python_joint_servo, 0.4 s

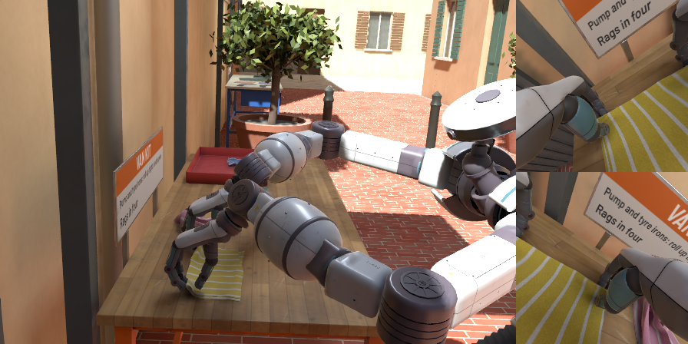R joints 134 36 -98 98 56 -68 70, 889 -81 881, 9 0 -100, 100 0 9, 16, tips 21 40 153, 30 76 155, 6 76 155. L joints 118 43 -75 99 50 -75 56, 891 155 884, 9 1 -100, -100 1 -9, 17, tips 21 -39 153, 30 -77 155, 6 -77 155. Torso joints 265. Base. Camera 758 1289 1459, -1 -97 -26, -100 0 4
right.servo_j([2.344, 0.636, -1.706, 1.702, 0.981, -1.184, 1.224])
right.gripper.move(0.016)
right.move_thumb(0.021, 0.040, 0.153)
right.move_index(0.030, 0.076, 0.155)
right.move_middle(0.006, 0.076, 0.155)
left.servo_j([2.066, 0.745, -1.317, 1.721, 0.879, -1.310, 0.974])
left.gripper.move(0.017)
left.move_thumb(0.021, -0.039, 0.153)
left.move_index(0.030, -0.077, 0.155)
left.move_middle(0.006, -0.077, 0.155)
torso.move(0.265)
base.move(0.000, 0.000, 0.000)

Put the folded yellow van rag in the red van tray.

right.servo_j([2.335, 0.612, -1.695, 1.639, 0.991, -1.167, 1.185])
right.gripper.move(0.025)
right.move_thumb(0.021, 0.034, 0.153)
right.move_index(0.030, 0.082, 0.155)
right.move_middle(0.006, 0.082, 0.154)
left.servo_j([2.068, 0.717, -1.311, 1.660, 0.882, -1.295, 0.942])
left.gripper.move(0.027)
left.move_thumb(0.021, -0.033, 0.153)
left.move_index(0.030, -0.083, 0.155)
left.move_middle(0.006, -0.083, 0.155)
